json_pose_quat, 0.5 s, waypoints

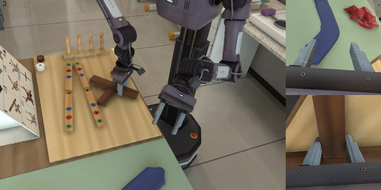R 430 -47 852, 0 0 -100, 97 25 0, 39. L 638 307 1042, 81 16 -57, 41 -84 35, 60. Base. Camera 1166 566 1674, -62 -42 -66, -62 78 9
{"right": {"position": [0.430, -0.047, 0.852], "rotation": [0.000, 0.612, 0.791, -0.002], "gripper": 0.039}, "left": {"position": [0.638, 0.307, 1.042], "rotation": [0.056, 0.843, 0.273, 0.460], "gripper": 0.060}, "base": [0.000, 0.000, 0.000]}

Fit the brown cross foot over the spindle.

{"right": {"position": [0.431, -0.047, 0.845], "gripper": 0.000}, "left": {"position": [0.639, 0.307, 1.042], "rotation": [0.055, 0.843, 0.273, 0.460]}}
